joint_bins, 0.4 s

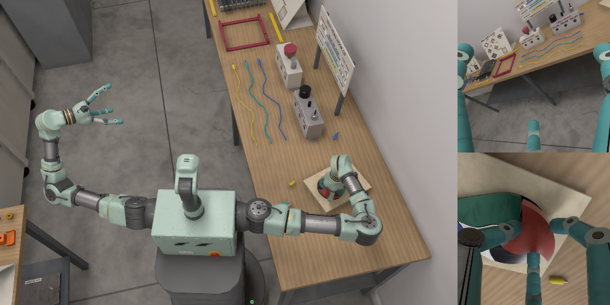R joints 80 101 -89 117 -122 98 55, 274 -537 58, 0 0 -100, -35 94 0, 40, tips 0 -25 146, 26 15 146, -25 14 146. L joints 50 72 0 98 -81 93 -149, 446 363 435, 51 -82 -25, -86 -51 -7, 142, tips 0 82 147, 71 -41 147, -71 -41 147. Torso joints 386. Base. Camera -457 -197 1575, 52 7 -85, 5 -100 -5

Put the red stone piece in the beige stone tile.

127 126 126 126 128 126 129 45 128 128 128 128 128 128 128 128 128 128 128 128 128 128 128 128 255 128 128 128 128 128 128 128 128 128 128 128 128 128
